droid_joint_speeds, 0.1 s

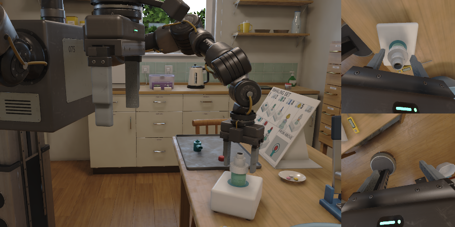R joints -13 136 22 122 -65 38 146, 388 -417 360, 0 0 -100, 0 -100 0, 110. L joints 104 -12 -129 62 -58 31 -132, 595 -11 125, 0 0 -100, 86 -50 0, 69. Torso joints 735. Base. Camera 525 -812 442, -16 96 -21, 99 16 1

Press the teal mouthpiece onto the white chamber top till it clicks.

[0.00, 0.00, 0.00, 0.00, 0.00, 0.00, 0.00, 0.00, 0.00, 0.00, 0.00, -0.01, 0.00, 0.00, 0.00, 0.37, 0.000, 0.000, 0.000, 0.00]
